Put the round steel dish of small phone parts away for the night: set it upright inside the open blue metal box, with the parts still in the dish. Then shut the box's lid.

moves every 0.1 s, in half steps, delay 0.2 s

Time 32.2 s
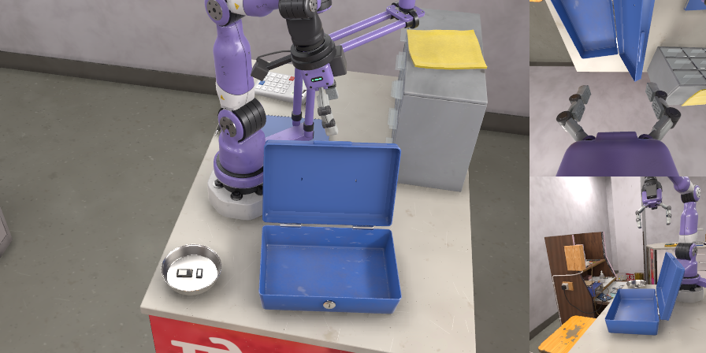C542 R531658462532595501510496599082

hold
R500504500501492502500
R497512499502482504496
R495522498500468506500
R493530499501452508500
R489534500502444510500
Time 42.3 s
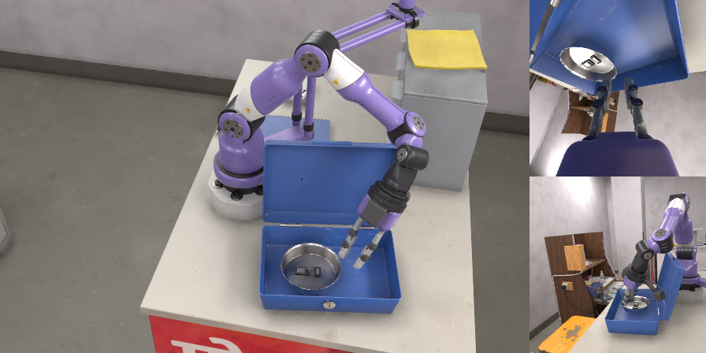C542 R545714439465589470577509437020

R519450514500512459500
R518450517500512459503
R515448520503512460500
R513446521507514458504
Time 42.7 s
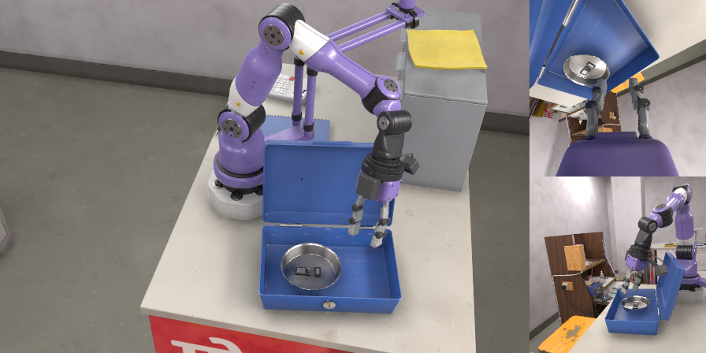C542 R549703442492595471570484430038

R510442524508514458500
R505440528509514459504
R498436533512516461500
R494434537514518460508
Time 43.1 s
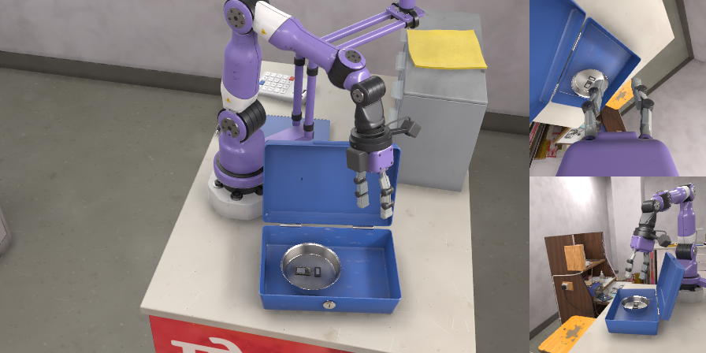C542 R551688449523594476552467421047

R483436544517518463500
R475442549519520468500
R466460553523522477500
R459478554528522484500
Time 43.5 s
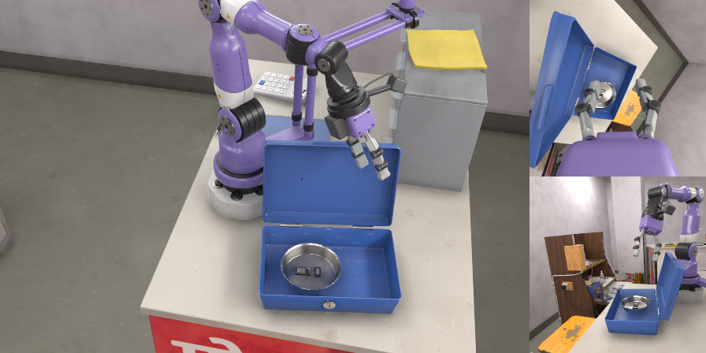C542 R547676458543588481533465412055

R452500552534526494500
R449520549540530503500
R456534544546528507500
R463542537546526507500
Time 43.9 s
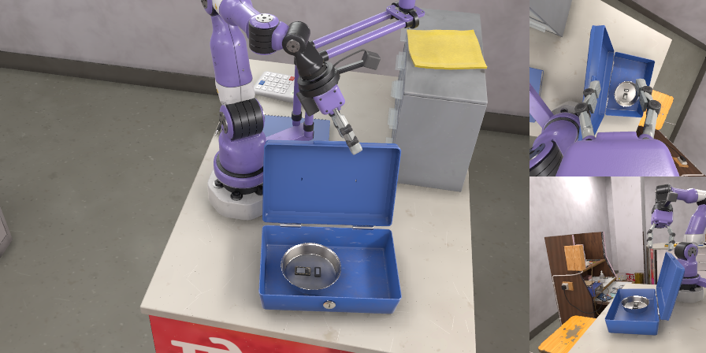C542 R537675469546588493512486402055

R477538527537518506500
R490528517526510505500
R496516506
R498506501
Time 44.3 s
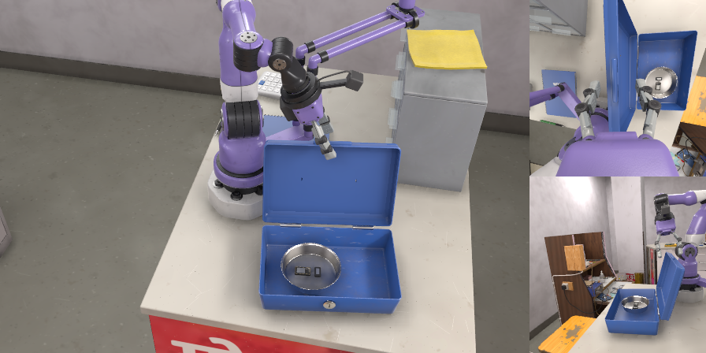C542 R532683476543589511497514401055

hold
hold
R504516498503502501500
R508532499
R507526495
